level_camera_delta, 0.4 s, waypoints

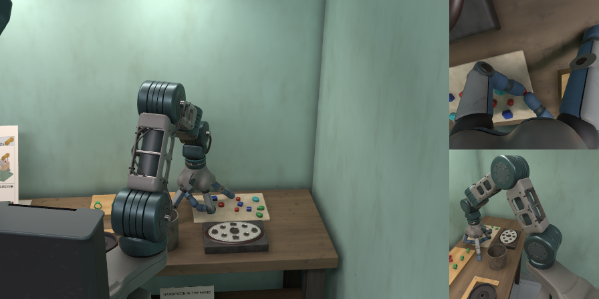R -72 952 1633, 3 100 2, -60 0 80, 6, tips 0 -12 127, 125 0 138, 0 12 127, -124 0 138. Base. Camera 951, 0 42 91, 100 -1 0

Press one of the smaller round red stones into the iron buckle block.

R501492499500500500496t500501500i493500507m500498499r508500506 B500500500
